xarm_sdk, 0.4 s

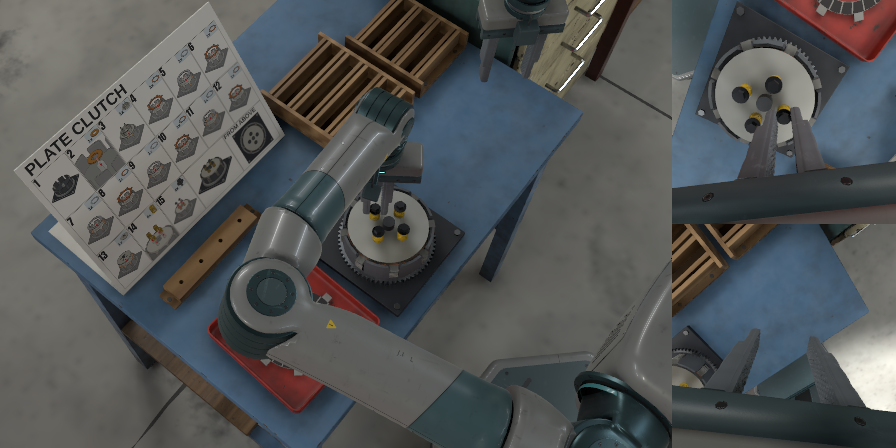R 514 -275 979, 0 0 -100, -70 -72 0, 60. L 550 26 890, 0 0 -100, 80 60 0, 18. Camera 191 574 2140, 28 -34 -90, -77 -63 0
right.set_servo_cartesian([514.5, -274.6, 978.9, -180.0, 0.0, -44.3])
right.set_gripper_position(398)
left.set_servo_cartesian([550.4, 25.8, 890.1, -179.9, -0.3, 127.1])
left.set_gripper_position(118)

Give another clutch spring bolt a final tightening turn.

right.set_servo_cartesian([514.7, -274.6, 978.2, -180.1, 0.0, -44.3])
left.set_servo_cartesian([550.3, 26.4, 905.1, -179.9, -0.4, 128.1])
